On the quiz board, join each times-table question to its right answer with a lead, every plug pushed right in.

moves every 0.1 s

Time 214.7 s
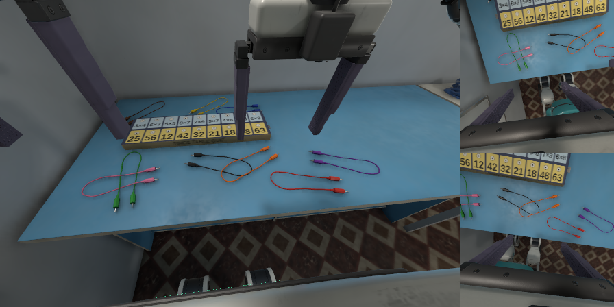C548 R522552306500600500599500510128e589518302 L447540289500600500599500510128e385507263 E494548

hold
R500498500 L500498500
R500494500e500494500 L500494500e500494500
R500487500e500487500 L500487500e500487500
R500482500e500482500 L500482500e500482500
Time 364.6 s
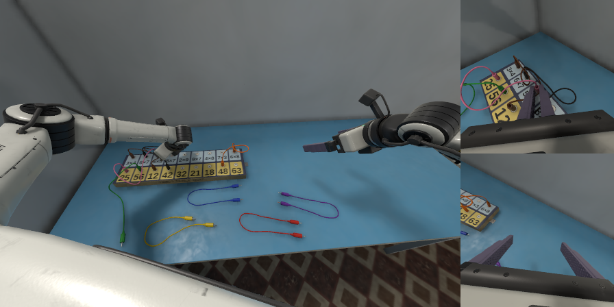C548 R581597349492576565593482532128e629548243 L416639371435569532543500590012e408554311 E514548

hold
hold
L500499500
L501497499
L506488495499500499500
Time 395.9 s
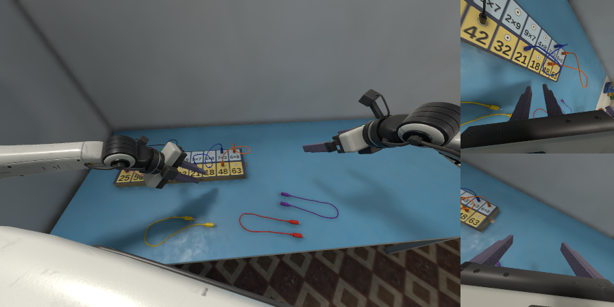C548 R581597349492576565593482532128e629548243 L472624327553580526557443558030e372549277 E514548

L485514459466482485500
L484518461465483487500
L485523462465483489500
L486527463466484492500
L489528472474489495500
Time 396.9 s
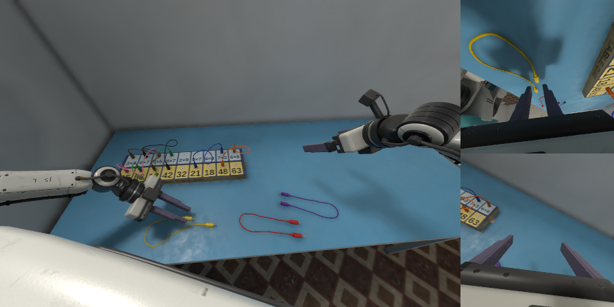C548 R581597349492576565593482532128e629548243 L462642301570571489515500599030e369549270 E514548

hold
hold
hold
L500509501500498500500
L500517502500496500500
L500517501
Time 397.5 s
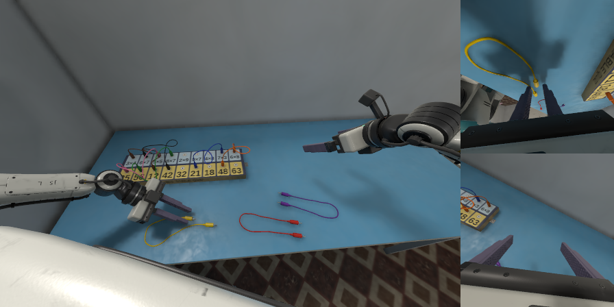C548 R581597349492576565593482532128e629548243 L462647302570571491512500599030e370551271 E514548

L499512500e502502505
L499506500
hold
hold
L500500500500500500470
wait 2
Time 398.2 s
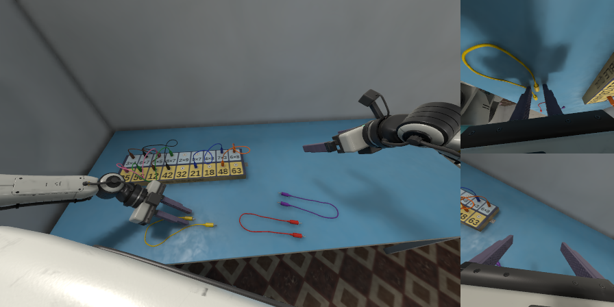C548 R581597349492576565593482532128e629548243 L462649302570571492511500599030e370552273 E514548

hold
hold
hold
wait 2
L500487502502500501500
L499475505505501503500
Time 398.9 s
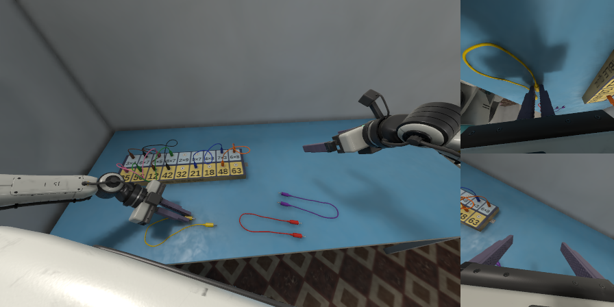C548 R581598348492576565593482532128e629548243 L462647302570571492511499599012e370551272 E514548

L497468512510503508500
L495465519515504512500
L493469525518505515500
L492476528520506518500
L492482531521508521500
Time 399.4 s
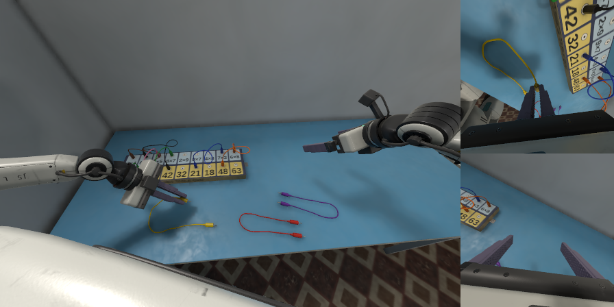C548 R581597349492576565593482532128e629548243 L459631313551586510523475594012e367544267 E514548

L491485534521509523500
L490488535520509525500
L490491535519509527500
L490494534517509528500e526509543
L490496534515509529500
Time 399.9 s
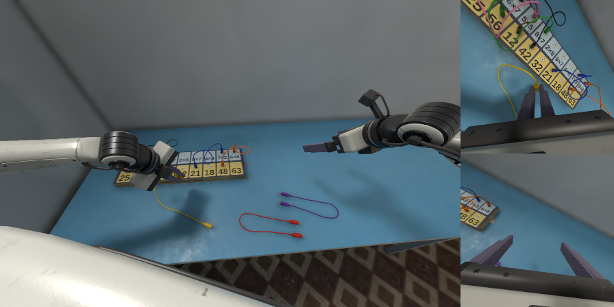C548 R581597349492576565593482532128e629548243 L454624331512592537554463575012e376548284 E514548

L490500534513509531500
L491505533510509532500
L491512533508509532500
L491518531507508531500
L493523522505505524500
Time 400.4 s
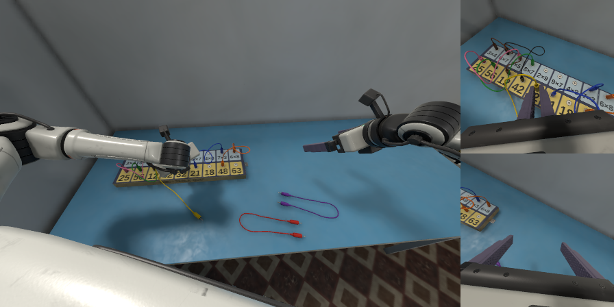C548 R581597349492576565593482532128e628548243 L449628350469577556580490559012e398555305 E514548

L496524513502503515500
L497518505
hold
L499503499500500500500
hold
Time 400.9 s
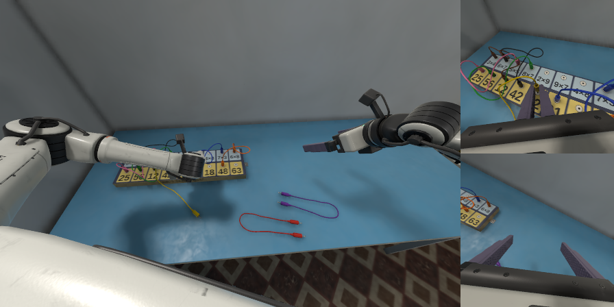C548 R581597349492576565593482532128e629548243 L448635353460571558582500557012e405560308 E514548

L500501500
hold
hold
L499503500
L499505500499500500500
L499506500
